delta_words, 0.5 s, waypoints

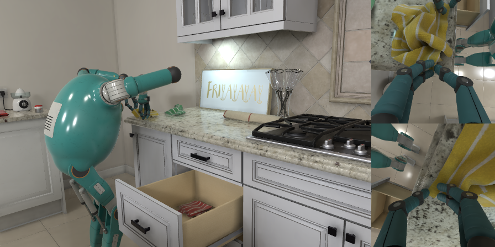R -276 311 1909, -1 100 1, 38 -1 93, 14, tips 0 -16 146, 12 15 146, -12 15 146. L -373 277 2069, 29 88 -37, -74 -3 -67, 0, tips 0 10 146, 12 -5 147, -12 -5 147. Base. Camera 1242, -1 19 98, 100 3 0

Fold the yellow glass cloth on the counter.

R right 3 down 2 away 6 tipaway 0 close 14t500509500i500492501m500493500 L right 0 open 1t500471482i500522487m500521488 B500500500
